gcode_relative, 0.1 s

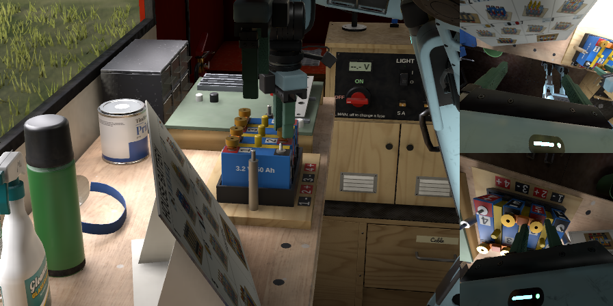R 366 30 150, 0 0 -100, -46 89 0, 33. L 375 339 345, 0 0 -100, 0 -100 0, 110. Base. Camera 228 1389 669, 16 -91 -39, -99 -17 -2

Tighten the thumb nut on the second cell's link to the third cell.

T1 G91 G1 X-0.1 Y0.5 Z0.1 A0.1 B0.2 C12.3 S33.3
